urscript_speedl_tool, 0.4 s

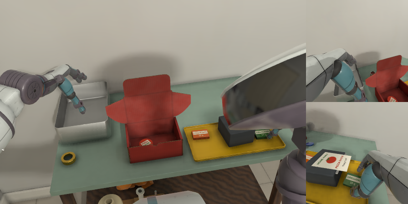R 423 844 902, -41 91 -3, -6 1 100, 39, tips 21 17 153, 22 99 155, 9 54 93. L -285 544 807, 40 86 31, 14 28 -95, 119, tips 21 14 152, 30 -130 154, 6 -130 154. Base. Camera 883, -4 60 80, 100 7 0

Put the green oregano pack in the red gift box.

speedl(in_tool([0.001, -0.001, 0.045, 0.00, 0.00, 0.00]), a=5) # right
rq_move(171) # right
set_thumb([0.000, 0.000, 0.000]) # right
set_index([0.000, 0.000, 0.000]) # right
set_middle([0.000, 0.000, 0.000]) # right
speedl(in_tool([0.000, 0.000, 0.000, 0.00, 0.00, 0.00]), a=5) # left
rq_move(0) # left
set_thumb([0.000, 0.000, 0.000]) # left
set_index([0.000, 0.000, 0.000]) # left
set_middle([0.000, 0.000, 0.000]) # left
set_base([0.000, 0.000, 0.000])
